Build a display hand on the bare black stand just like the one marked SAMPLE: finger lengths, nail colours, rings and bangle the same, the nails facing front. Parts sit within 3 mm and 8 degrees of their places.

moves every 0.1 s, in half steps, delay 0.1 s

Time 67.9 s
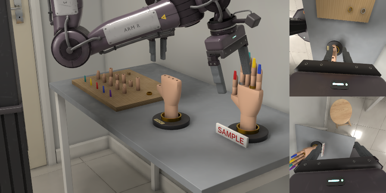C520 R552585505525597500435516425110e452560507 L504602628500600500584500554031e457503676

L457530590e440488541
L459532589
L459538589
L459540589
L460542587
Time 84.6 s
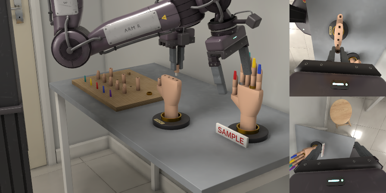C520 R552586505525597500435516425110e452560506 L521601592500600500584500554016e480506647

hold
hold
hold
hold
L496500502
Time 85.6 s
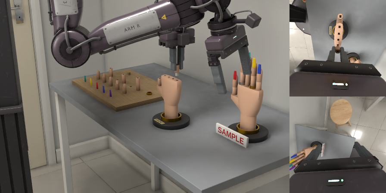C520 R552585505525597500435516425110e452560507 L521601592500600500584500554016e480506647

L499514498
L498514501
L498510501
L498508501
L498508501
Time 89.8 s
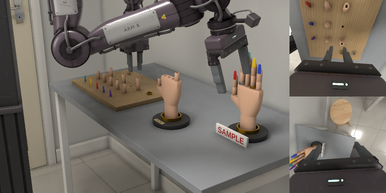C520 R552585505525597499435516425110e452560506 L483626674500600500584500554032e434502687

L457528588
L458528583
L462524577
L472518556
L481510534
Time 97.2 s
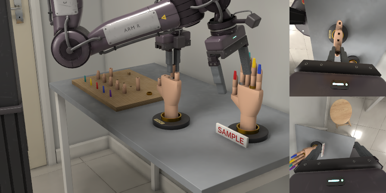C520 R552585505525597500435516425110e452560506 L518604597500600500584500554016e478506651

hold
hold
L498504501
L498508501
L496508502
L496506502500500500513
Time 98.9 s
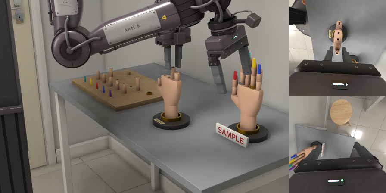C520 R552585505525597500435516425110e452560506 L518600597500600500584500554029e478504652

L485474538e487470533
L475510563e473490545
L472540579
L474556582
L471562581
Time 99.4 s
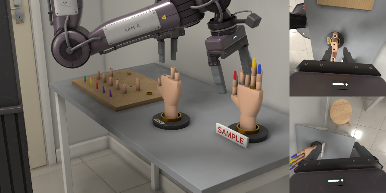C520 R552585505525597500435516425110e452560507 L513602614500600500584500554037e470501664

L473562580
L472564579
L474564578
L474564578e469514519
L474562578e474514515
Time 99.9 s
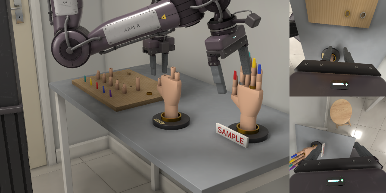C520 R552585505525597500435516425110e452560507 L506620636500600500584500554037e459506673

L472562579e473518513
L474562578e476522510
L474560573e482520504
L477554567
L483538551
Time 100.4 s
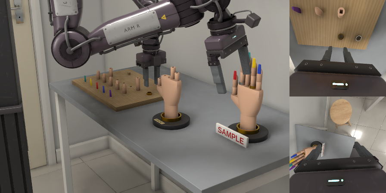C520 R552585505525597500435516425110e452560506 L500636655500600500584500554037e454510675

L486524531
L494510514
hold
L499498498
hold
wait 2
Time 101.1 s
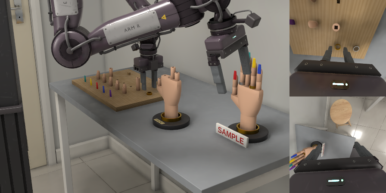C520 R552585505525597500435516425110e452560506 L498641661500600500584500554037e452513675

L498498496
L500498496
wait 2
L497498499
hold
L497508499
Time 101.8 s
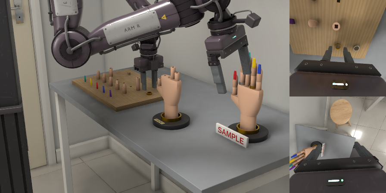C520 R552585505525597499435516425110e452560506 L498641661500600500584500554037e452513675

L498522501
L498526501
L497518499
L499508498
hold
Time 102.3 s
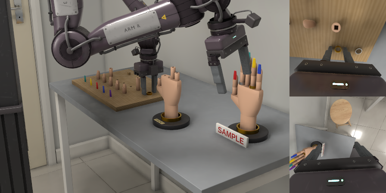C520 R552585505525597499435516425110e452560506 L498646661500600500584500554037e453516673

hold
L497498499500500500463
hold
hold
hold
hold
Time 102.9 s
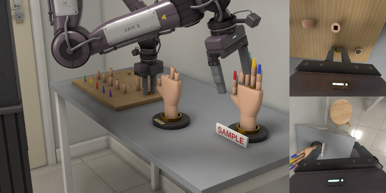C520 R552585505525597500435516425110e452560506 L498646661500600500584500554022e453517672

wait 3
L501480488
L506460475
L513444454500500500500
L518436433
L522434427e524472495
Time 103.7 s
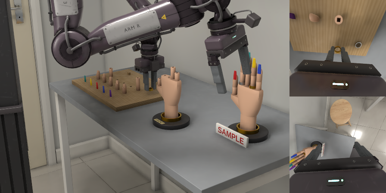C520 R552585506525597499435516425110e452560506 L500637654500600500584500554022e454512675

L523434424
L523434424
L521434425
L521432425
L521432425
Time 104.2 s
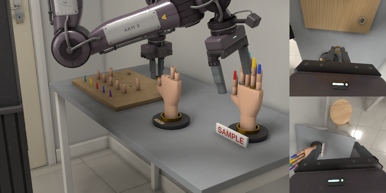C520 R552585505525597500435516425110e452560506 L507618633500600500584500554022e461506672

L521434425e541478471
L522434427e545478464
L523436424e543480461
L522442422
L521456421
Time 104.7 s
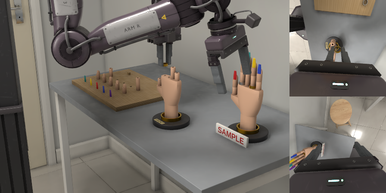C520 R552585505525597500435516425110e452560506 L513602614500600500584500554022e469501665

L521474425
L516494443
L509510464
L502510486
hold
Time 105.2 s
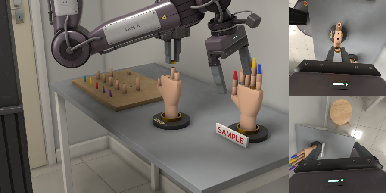C520 R552586505525597500435516425110e452560506 L518597597500600500584500554022e478501653

hold
hold
hold
hold
hold
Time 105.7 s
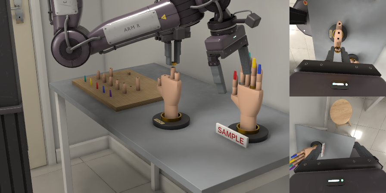C520 R552585505525597500435516425110e452560507 L518598597500600500584500554022e478501652

hold
L497498504
hold
hold
hold
L497502499
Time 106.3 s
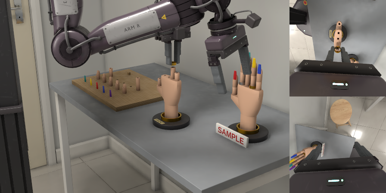C520 R552585505525597500435516425110e452560507 L518597597500600500584500554022e478501653

L498504501
L498506501
L498508501
L497508499
L497506499
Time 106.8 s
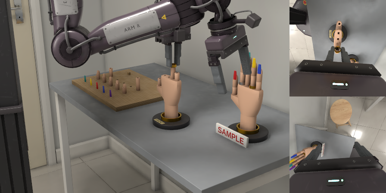C520 R552585505525597500435516425110e452560507 L518600597500600500584500554022e478503652

L498506501
L496506502
hold
hold
hold
L498532501
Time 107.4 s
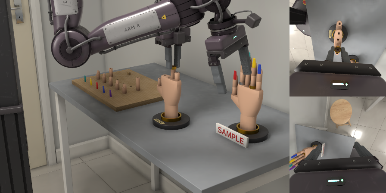C520 R552585505525597500435516425110e452560507 L518601597500600500584500554022e478503652

L498560501
L497546499e502518486
L497514499499500498513
L498500501
hold
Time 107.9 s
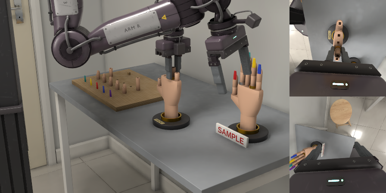C520 R552585505525597500435516425110e452560506 L518610597500600500584500554022e478507649

hold
hold
hold
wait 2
L497476499
L498450501
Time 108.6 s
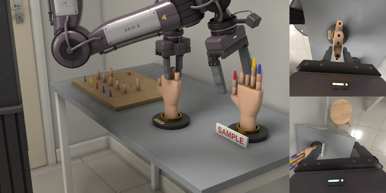C520 R552585505525597500435516425110e452560506 L518609597500600500584500554035e478506650

L497428504
L492420511500500500496
L484444535
L473478562
L464508580e459490558
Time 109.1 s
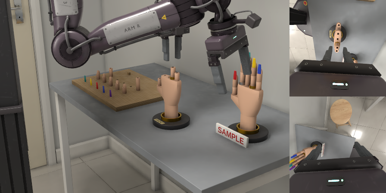C520 R552585505525597500435516425110e452560507 L516593602500600500584500554035e474499660

L461530588
L461542588
L460548587
L462548586
L464548585
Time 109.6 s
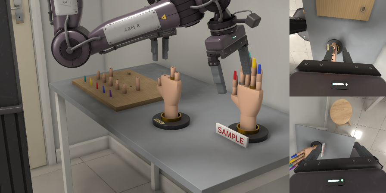C520 R552585505525597500435516425110e452560507 L506603626500600500584500554031e459500675

L464548585e452502533
L464548585
L464546585
L462548586
L464548585
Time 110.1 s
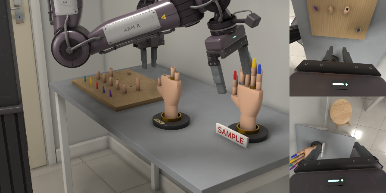C520 R552585505525597500435516425110e452560507 L498615647500600500584500554031e448502681

L463546583
L466544579e475508508
L468540571e488506504
L476530552
L485518534
